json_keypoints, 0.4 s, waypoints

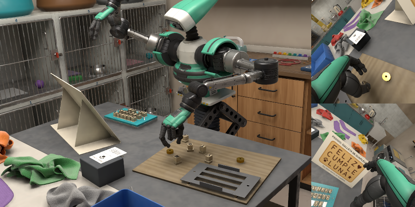R 479 -131 425, 0 0 -100, 100 0 0, 96, tips 15 -12 123, 21 106 124, 4 106 125, -13 107 122, -28 104 102. L 524 442 80, 1 0 -100, -98 17 -1, 31, tips 15 -24 124, 24 -70 125, 7 -69 125, -10 -40 66, -21 -39 59. Base. Camera 1272 1498 667, -52 -80 -32, -83 56 -6
{"right": {"points": [479.2, -130.7, 544.7, 421.1, -130.8, 424.8, 537.1, -130.8, 424.6], "thumb": [14.9, -12.0, 123.1], "index": [21.1, 105.6, 124.2], "middle": [3.9, 106.3, 125.3], "ring": [-12.5, 106.7, 121.6], "little": [-28.2, 104.4, 102.2]}, "left": {"points": [523.0, 442.0, 199.8, 498.7, 446.0, 79.6, 548.8, 437.2, 79.9], "thumb": [15.1, -23.7, 124.3], "index": [23.9, -69.7, 125.1], "middle": [6.8, -69.4, 125.3], "ring": [-9.5, -39.8, 66.1], "little": [-21.0, -38.8, 59.3]}, "base": [0.0, 0.0, 0.000]}

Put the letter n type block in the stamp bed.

{"right": {"points": [479.4, -131.1, 544.6, 421.3, -131.2, 424.7, 537.3, -131.2, 424.5]}, "left": {"points": [528.5, 474.2, 190.6, 503.6, 475.5, 70.5, 554.7, 474.8, 70.8], "thumb": [15.2, -22.8, 124.3], "index": [23.9, -69.8, 125.0], "middle": [6.8, -69.0, 125.2], "little": [-20.8, -38.8, 59.4]}}
